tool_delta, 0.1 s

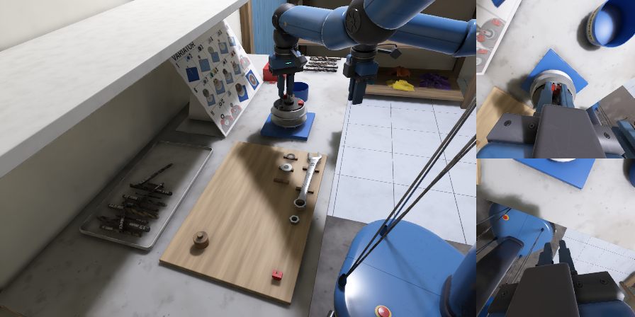R 319 452 819, 0 100 0, -17 0 99, 16. L 112 442 873, 0 100 0, 98 1 18, 17. Base. Camera 544, -6 62 78, 100 9 0

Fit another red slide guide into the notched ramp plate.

R500500500 L500499501500500500493 B500500500
